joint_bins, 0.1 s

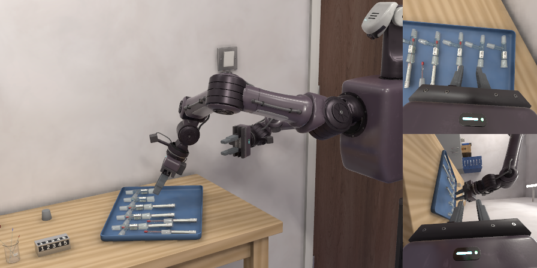R joints 67 -8 -70 45 -43 48 127, 494 293 149, -34 94 0, 0 0 100, 30. L joints -28 111 13 100 -65 -14 -11, 475 560 63, 25 43 -87, 86 -51 -1, 30. Torso joints 640. Camera -915 1177 633, 84 -47 -25, -50 -87 -3

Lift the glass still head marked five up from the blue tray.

128 128 128 128 128 128 128 69 118 136 134 124 131 132 133 69 128
